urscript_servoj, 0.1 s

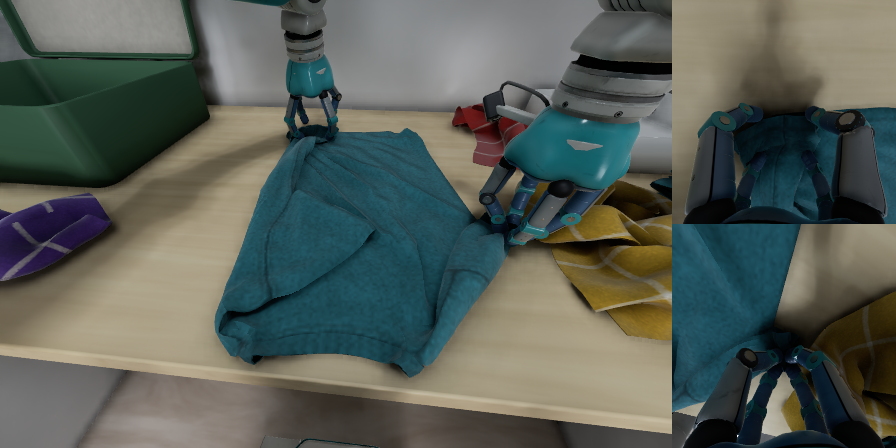R joints 66 51 -73 118 -106 84 11, 376 -174 815, 0 0 -100, -35 -94 0, 5, tips 0 -10 122, 9 0 123, 0 9 124, -9 0 124. L joints 78 13 -60 37 -116 74 -7, 650 91 822, 23 -4 -97, 69 -70 19, 65, tips 0 39 123, 38 0 123, 0 -39 123, -38 0 123. Torso joints 403. Base. Head 5 42. Camera 160 7 1001, 74 7 -67, 9 -100 0
servoj([1.1552, 0.8829, -1.2803, 2.0624, -1.8426, 1.4736, 0.1953]) # right
rq_move(245) # right
set_thumb([0.000, -0.010, 0.122]) # right
set_index([0.009, 0.000, 0.123]) # right
set_middle([0.000, 0.009, 0.124]) # right
set_ring([-0.009, 0.000, 0.124]) # right
servoj([1.3649, 0.2262, -1.0525, 0.6390, -2.0177, 1.2834, -0.1298]) # left
rq_move(124) # left
set_thumb([0.000, 0.039, 0.123]) # left
set_index([0.038, 0.000, 0.123]) # left
set_middle([0.000, -0.039, 0.123]) # left
set_ring([-0.038, 0.000, 0.123]) # left
set_torso([0.403])
set_base([0.000, 0.000, 0.0000])
set_head([0.0888, 0.7320])

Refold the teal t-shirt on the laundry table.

servoj([1.1526, 0.8781, -1.2837, 2.0584, -1.8471, 1.4712, 0.1952]) # right
rq_move(255) # right
set_thumb([0.000, 0.016, 0.103]) # right
set_index([-0.029, 0.000, 0.088]) # right
set_middle([0.000, -0.030, 0.087]) # right
set_ring([0.028, 0.000, 0.089]) # right
servoj([1.3653, 0.2246, -1.0524, 0.6353, -2.0177, 1.2819, -0.1318]) # left
rq_move(126) # left
set_index([0.039, 0.000, 0.123]) # left
set_middle([0.000, -0.038, 0.123]) # left
set_head([0.0878, 0.7300])
